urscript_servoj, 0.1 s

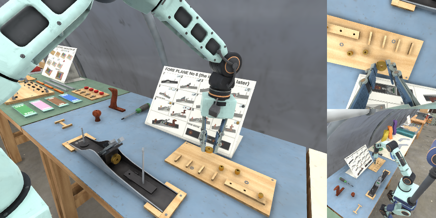R joints 7 43 -24 86 20 55 -67, 551 -219 70, 1 1 -100, -49 87 0, 28. Torso joints 309. Base. Camera 43 -379 423, 74 53 -41, 59 -80 4
servoj([0.1279, 0.7553, -0.4129, 1.4984, 0.3576, 0.9563, -1.1623])
rq_move(202)
set_torso([0.309])
set_base([0.000, 0.000, 0.0000])

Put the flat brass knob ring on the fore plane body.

servoj([0.0430, 0.6416, -0.4434, 1.6008, 0.3258, 0.9722, -1.0980])
rq_move(255)
